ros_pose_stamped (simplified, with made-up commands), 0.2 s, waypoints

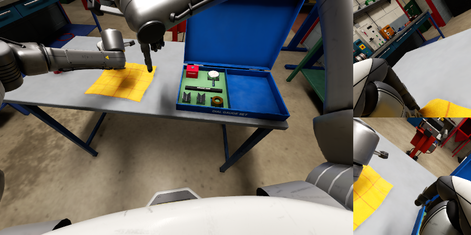R 571 16 1023, 0 0 -100, 97 -25 0, 74, tips 9 -10 133, 17 112 134, 6 47 80, -11 43 72. L 853 249 864, 26 19 -95, -77 -55 -32, 0, tips 17 -41 135, 18 -56 136, 7 -49 68, -11 -47 60. Base. Head -8 54. Camera 129 -9 1272, 58 -8 -81, -14 -99 0
right_pose: {position: {x: 0.5708, y: 0.0160, z: 1.0229}, orientation: {x: -0.790, y: -0.613, z: -0.002, w: 0.000}}
right_gripper: {position: 0.0737}
right_thumb: {thumb_x: 0.0087, thumb_y: -0.0101, thumb_z: 0.1330}
right_index: {index_x: 0.0165, index_y: 0.1123, index_z: 0.1338}
right_middle: {middle_x: 0.0065, middle_y: 0.0472, middle_z: 0.0802}
right_ring: {ring_x: -0.0112, ring_y: 0.0432, ring_z: 0.0716}
left_pose: {position: {x: 0.8527, y: 0.2490, z: 0.8643}, orientation: {x: -0.877, y: 0.452, z: -0.072, w: 0.146}}
left_gripper: {position: 0.0000}
left_thumb: {thumb_x: 0.0169, thumb_y: -0.0414, thumb_z: 0.1350}
left_index: {index_x: 0.0180, index_y: -0.0559, index_z: 0.1358}
left_middle: {middle_x: 0.0072, middle_y: -0.0486, middle_z: 0.0677}
left_ring: {ring_x: -0.0106, ring_y: -0.0470, ring_z: 0.0602}
base: {forward: 0.0000, left: 0.0000, turn_left: 0.000}
head: {pan: -0.136, tilt: 0.941}

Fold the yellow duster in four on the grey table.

right_pose: {position: {x: 0.5708, y: 0.0160, z: 1.0227}, orientation: {x: -0.790, y: -0.613, z: -0.001, w: 0.000}}
right_gripper: {position: 0.0740}
right_thumb: {thumb_x: 0.0088, thumb_y: -0.0099, thumb_z: 0.1331}
right_middle: {middle_x: 0.0064, middle_y: 0.0472, middle_z: 0.0801}
right_ring: {ring_x: -0.0104, ring_y: 0.0430, ring_z: 0.0722}
left_pose: {position: {x: 0.8581, y: 0.2524, z: 0.8492}, orientation: {x: -0.877, y: 0.451, z: -0.074, w: 0.145}}
left_thumb: {thumb_x: 0.0220, thumb_y: -0.0804, thumb_z: 0.1150}
left_index: {index_x: 0.0253, index_y: -0.0188, index_z: 0.1148}
left_middle: {middle_x: 0.0072, middle_y: -0.0483, middle_z: 0.0677}
left_ring: {ring_x: -0.0106, ring_y: -0.0470, ring_z: 0.0601}
base: {forward: 0.0001, left: 0.0002, turn_left: 0.000}
head: {pan: -0.138, tilt: 0.939}
